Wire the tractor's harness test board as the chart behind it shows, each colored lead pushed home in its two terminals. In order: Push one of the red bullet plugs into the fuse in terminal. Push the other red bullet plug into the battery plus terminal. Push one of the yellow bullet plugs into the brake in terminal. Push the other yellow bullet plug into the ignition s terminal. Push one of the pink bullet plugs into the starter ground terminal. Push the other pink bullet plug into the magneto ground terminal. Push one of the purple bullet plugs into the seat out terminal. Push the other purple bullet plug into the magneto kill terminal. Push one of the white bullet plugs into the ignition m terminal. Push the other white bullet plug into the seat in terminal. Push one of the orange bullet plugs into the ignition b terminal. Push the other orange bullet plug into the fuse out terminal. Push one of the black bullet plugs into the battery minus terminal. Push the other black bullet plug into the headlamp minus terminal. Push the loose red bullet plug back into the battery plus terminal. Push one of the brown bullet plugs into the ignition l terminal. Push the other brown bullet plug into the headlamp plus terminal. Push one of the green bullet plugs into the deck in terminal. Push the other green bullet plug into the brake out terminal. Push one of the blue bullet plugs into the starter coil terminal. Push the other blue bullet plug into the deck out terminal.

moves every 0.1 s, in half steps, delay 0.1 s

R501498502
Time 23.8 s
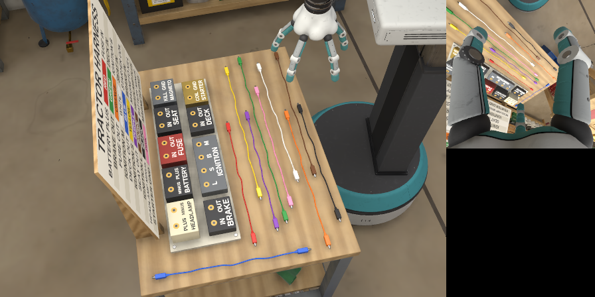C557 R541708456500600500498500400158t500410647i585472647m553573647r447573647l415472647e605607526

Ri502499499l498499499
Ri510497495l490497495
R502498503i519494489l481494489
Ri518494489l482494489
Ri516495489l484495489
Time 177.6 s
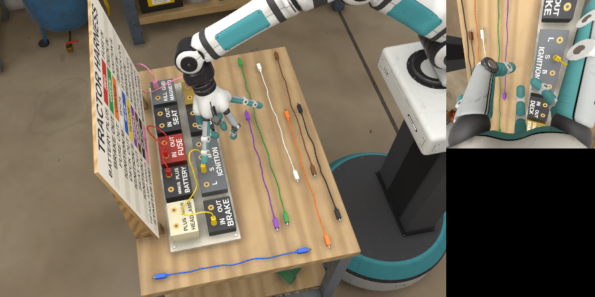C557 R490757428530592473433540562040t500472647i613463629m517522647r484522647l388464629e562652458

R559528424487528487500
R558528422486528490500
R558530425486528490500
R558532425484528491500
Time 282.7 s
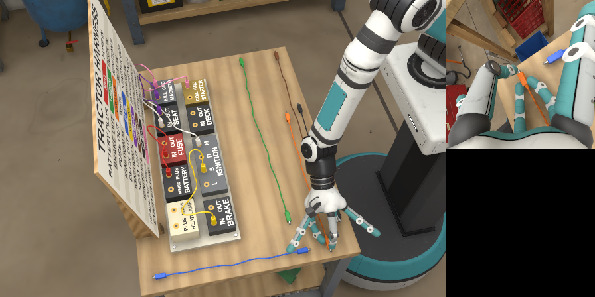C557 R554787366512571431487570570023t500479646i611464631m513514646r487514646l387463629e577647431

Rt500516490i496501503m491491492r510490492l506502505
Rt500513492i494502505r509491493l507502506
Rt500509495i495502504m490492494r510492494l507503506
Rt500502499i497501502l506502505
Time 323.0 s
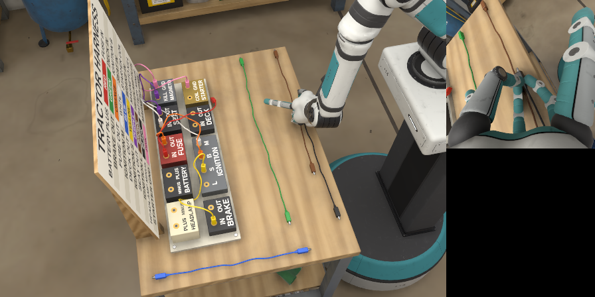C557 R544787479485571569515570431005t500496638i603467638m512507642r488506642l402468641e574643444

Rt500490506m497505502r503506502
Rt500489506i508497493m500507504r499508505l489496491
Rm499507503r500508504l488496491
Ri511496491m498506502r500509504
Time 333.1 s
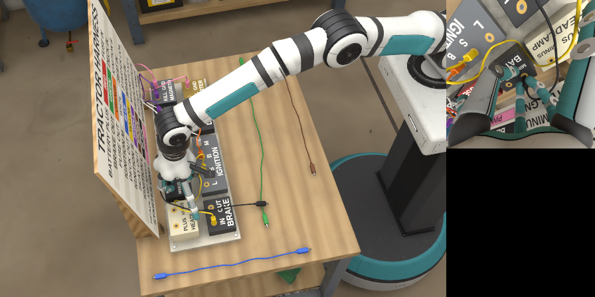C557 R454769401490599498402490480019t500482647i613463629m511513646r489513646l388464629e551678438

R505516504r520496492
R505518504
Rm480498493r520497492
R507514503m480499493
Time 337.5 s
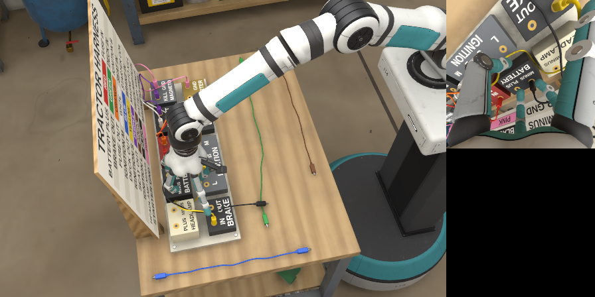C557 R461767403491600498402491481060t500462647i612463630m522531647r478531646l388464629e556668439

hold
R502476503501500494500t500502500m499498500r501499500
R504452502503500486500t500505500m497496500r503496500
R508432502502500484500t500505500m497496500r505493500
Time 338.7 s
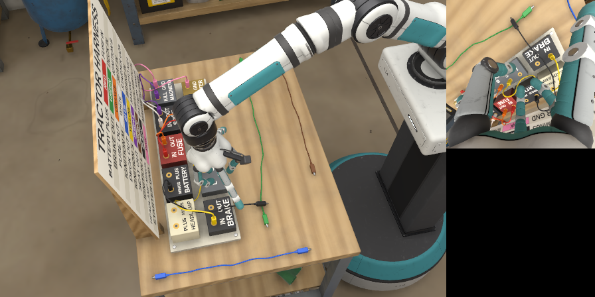C557 R487755398519598504404519482040t500472647i611464631m516522646r484523646l387464629e563659436

R571556491503500486500i502499498
R567560491503500486500
R563562494502500484500
R553560496502500484500
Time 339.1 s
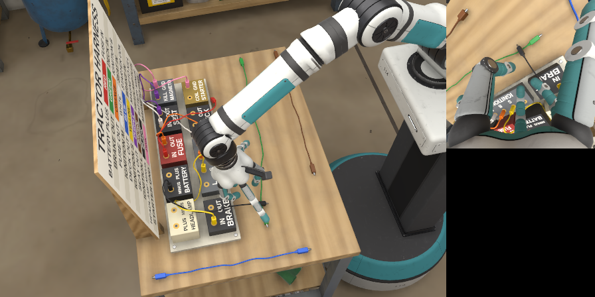C557 R502768395530595506406530482040t500472647i613463629m517523647r484523647l387464629e564660433

R540554499502502484500
R526540502502502484500
R512524504503500486500
R505510504502500492500
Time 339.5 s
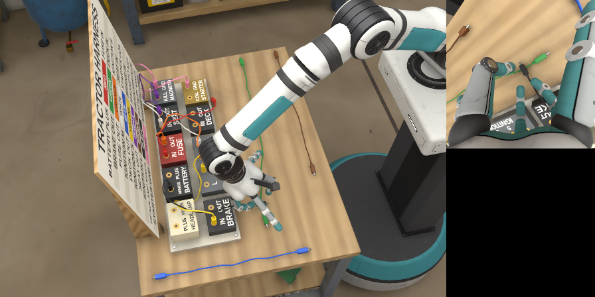C557 R509778395540591508410541484040t500472647i613463629m517523647r484523647l387464629e560666431

R504502502
hold
R501498502
hold
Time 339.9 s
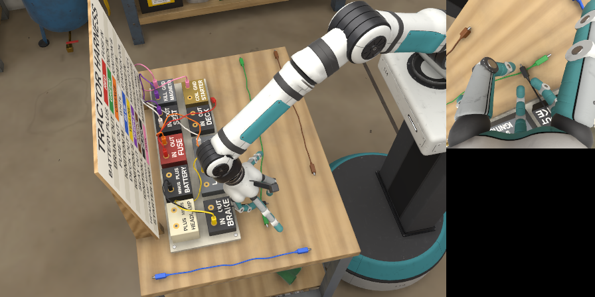C557 R509778395542591508411542484040t500472647i613463629m517523647r484523647l387464629e560667431

hold
R512502504501498504500
R523506506498496508500
R521514505
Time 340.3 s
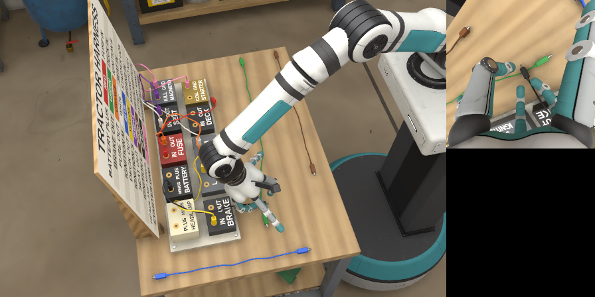C557 R511779395539592508410540482040t500472647i613463629m517523647r484523647l387464629e561664431

R511522505499498503500
R504526502
R503522501
R501516502
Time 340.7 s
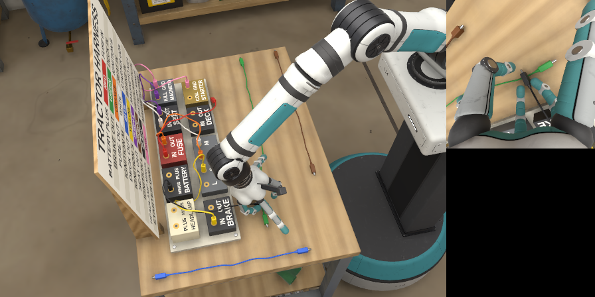C557 R512785395538592508410539482040t500472647i613463629m517523647r484523647l387464629e561666430

R502508503
R502502503
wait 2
Rt500504500m498497500r502497500
R501500502t500505500m497496500r503496500
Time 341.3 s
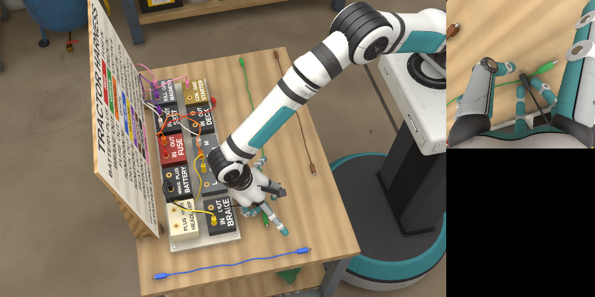C557 R512786396538592508410539481040t500472647i613463629m517523647r484523647l387464629e560667430

Rt500505500m497496500r503496500
Rt500505500m497496500r503496500
Rt500501500m499499500r501499500
Rt500509496i499501501m495493496r505493496l502500502
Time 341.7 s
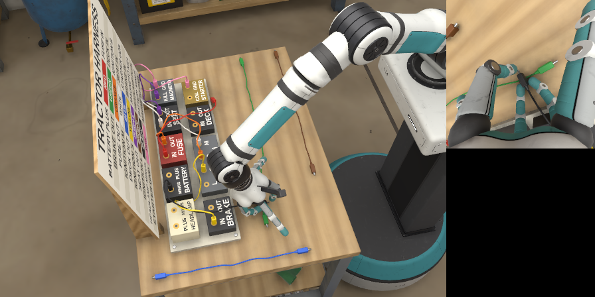C557 R512787395538592508410539481029t500478647i613463629m514518647r487518647l387464629e560667430

Rt500517490i496502504m490487491r510487491l505501504
Rt500523485i493502506m487482487r513483487l506502505
Rt500515490i492502506m488487490r512487490l506502505
Rt500506497i493502506m489492493r511492493l506502505
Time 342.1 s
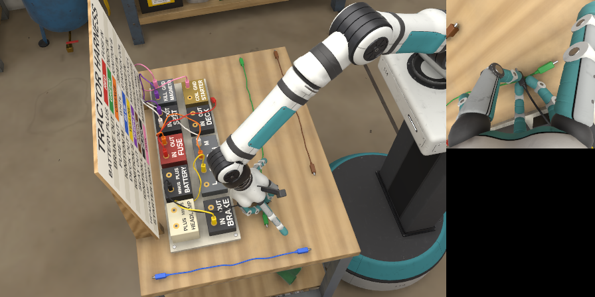C557 R512786395538592508410539481006t500495637i608465634m512508642r489508642l392465633e560667430

Rt500499503i494502505m488496495r512495495l506502505
Rt500497503i494502504m488497495r512496495l506502505
R502500503t500496503m488498495r511498495l506502504
Rt500494504i498501502m490502498r509502498l505502504
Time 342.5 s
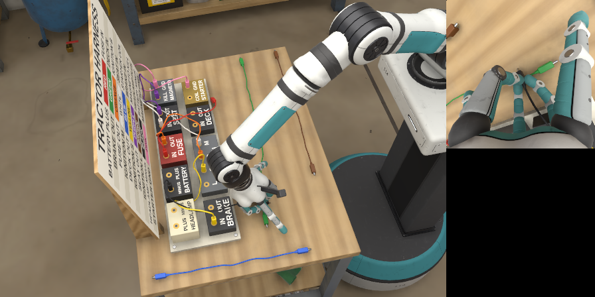C557 R512786395538592508410539481005t500495638i600467640m512507642r489506642l398467638e560667430

Rt500492505i496502502m492505500r508505500l503501502
Rt500493504i495502503m497505501r503505501l503501502
Rt500490506i514495488m501507504r499507504l486495488
Rt500493504i517494487m500507504r500507504
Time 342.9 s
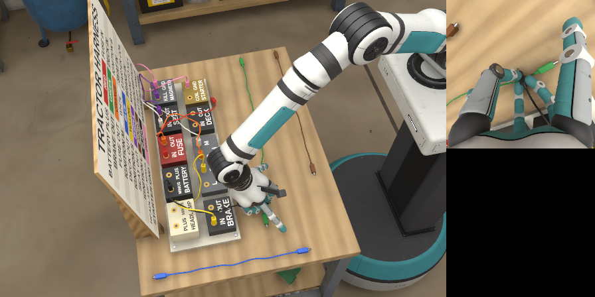C557 R512787396538592508410539481014t500487643i595469642m512511644r488511644l403469642e560667430

Rm499506503r501507503
Rm498504502r502505502
hold
Ri501500499m497501500r502502500
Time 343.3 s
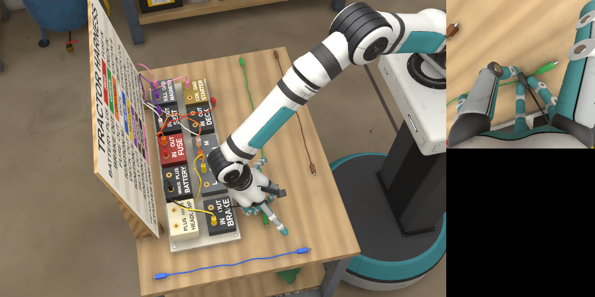C557 R512787396538592508410539481026t500481647i612463630m513518648r487518648l388463629e560667430

Rm497500499r502500499
hold
Rm497499498r503499499
Rr503498498
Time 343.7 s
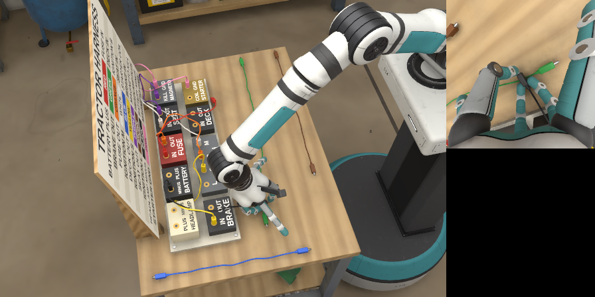C557 R512787396538592508410539481026t500481647i613463629m512518648r487518648l388463629e560667430

Rm497498498
Rt500501500m498498499r503497499
Rt500506497i498501502m496494497r505494497l502501502
R501496502t500512494i494502505m492490494r508489494l504501504
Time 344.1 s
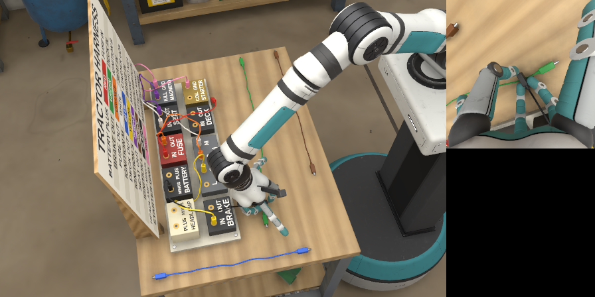C557 R512787396538592508410539481024t500481646i613463629m513516647r487517647l388463629e560667430

Rt500516491m489487491r511486491l506502505
R501492502t500510494i494502505m490491493r509490493l506502505
R502486503t500501500i494502505m493497497r507497497l506502505
R502478503t500496503i494502505m494500499r506500499l506502505
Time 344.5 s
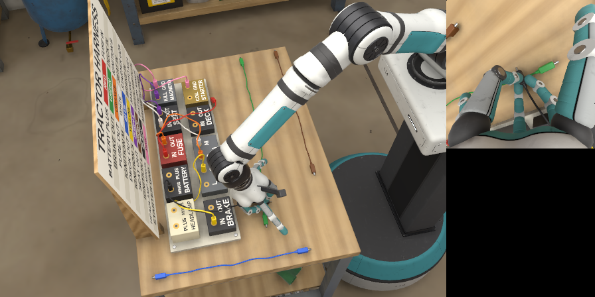C557 R512785396538592508410539481007t500494640i606466635m512508644r488508644l394465635e561666430

R501470502t500495503i494502504m495501499r505501499l506502504
R503466501t500495502i494502504m496501499r504502499l506502504
R503468501t500495503i493502504m496502500r504502500l506502504
R502472503t500496502i494502504m497502500r503502500l507502504
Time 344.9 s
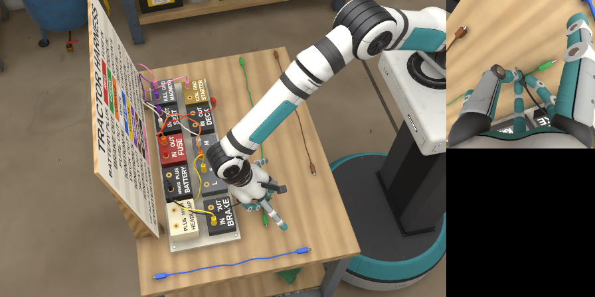C557 R512780395538592508410538481012t500489643i599468640m512510645r488510645l400467639e563663431

R501478504t500494504i514495490m499504502r501504502l487496490
R501486502i515495489m498504501r502504501l487496491
R501492502t500497502i512496491m497504501r503504501
R501494502i507498494l493498494
